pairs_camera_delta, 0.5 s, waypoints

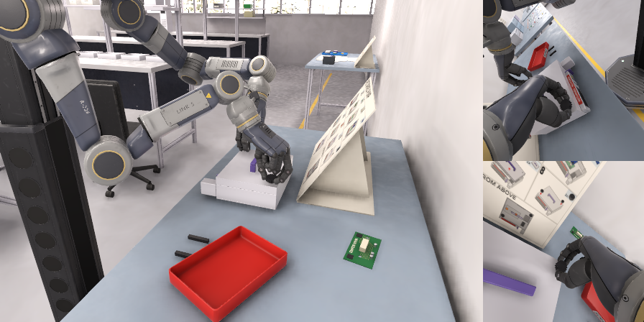R 74 37 789, -1 91 42, 91 18 -37, 18, tips 15 30 124, 23 63 125, 5 63 124, -9 40 61, -21 40 55. L 14 -48 974, -1 91 42, 31 -40 87, 18, tips 15 -31 124, 24 -63 125, 6 -63 125, -10 -40 61, -21 -40 55. Base. Camera 447, 1 -91 -42

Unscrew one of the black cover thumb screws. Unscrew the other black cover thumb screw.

R: position x=+1 y=-1 z=-1 rotation rx=+0.7 ry=-56.2 rz=-25.8 grip=-15 thumb thumb_x=+2 thumb_y=+26 thumb_z=-10 index index_x=-1 index_y=-11 index_z=-4 middle middle_x=+0 middle_y=-10 middle_z=-4 ring ring_x=-1 ring_y=+1 ring_z=-3 little little_x=+0 little_y=+1 little_z=-3 | L: position x=+0 y=+0 z=-1 rotation rx=+0.7 ry=-55.8 rz=-25.8 grip=-15 thumb thumb_x=+4 thumb_y=-26 thumb_z=-10 index index_x=-2 index_y=+12 index_z=-4 middle middle_x=+0 middle_y=+13 middle_z=-5 ring ring_x=+0 ring_y=+0 ring_z=-3 little little_x=+0 little_y=+0 little_z=-3 | base forward=+0 left=+0 turn_left=+0.0
